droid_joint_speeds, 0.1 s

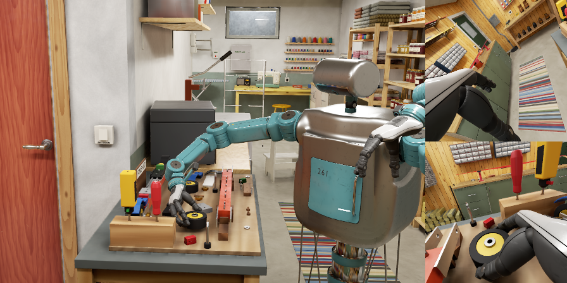R joints 66 69 -79 84 146 -43 -22, 501 -294 929, -20 74 -64, 96 26 0, 76, tips 16 3 125, 23 96 127, 6 91 125. L joints 74 58 -16 119 75 -104 28, 458 312 1217, 17 -5 -98, -95 25 -17, 96, tips 15 12 123, 21 -106 124, 4 -106 125. Torso joints 305. Base. Camera 1401 788 1495, -66 -72 -21, -74 67 1

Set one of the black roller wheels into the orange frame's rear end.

[0.50, 0.10, -0.09, 0.24, -0.68, -0.23, 0.57, 0.37, 0.000, 0.000, 0.000, 0.000, 0.000, 0.000, 0.000, 0.000, 0.000, 0.00, 0.00, 0.00, -0.01, 0.00, 0.00, -0.01, 0.00, 0.000, 0.000, 0.000, 0.000, 0.000, 0.000, 0.000, 0.000, 0.000, 0.000, 0.000, 0.000, 0.00]
